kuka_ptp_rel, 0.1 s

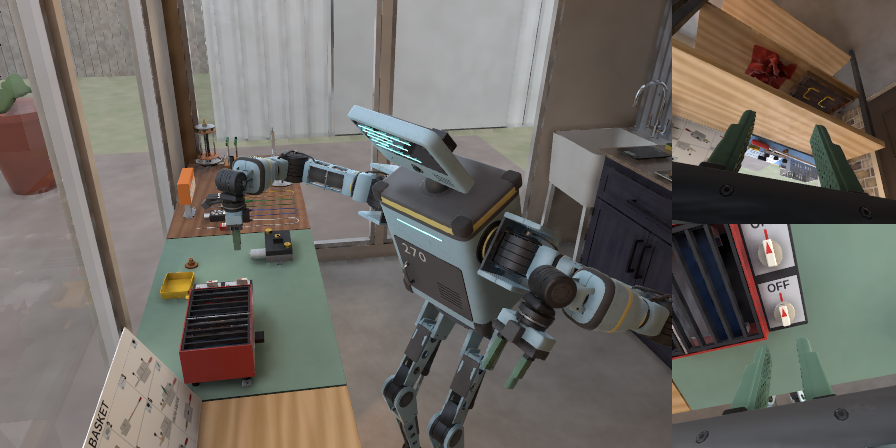R joints 130 67 -97 92 -83 98 55, 492 -441 1064, 0 0 -100, -49 -87 0, 26. L joints 142 105 -95 136 -89 84 -159, 356 432 1088, 49 -9 -87, 19 98 0, 54. Torso joints 443. Base. Camera 1123 873 1840, -55 -71 -45, -79 62 0

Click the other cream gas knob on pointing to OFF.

END
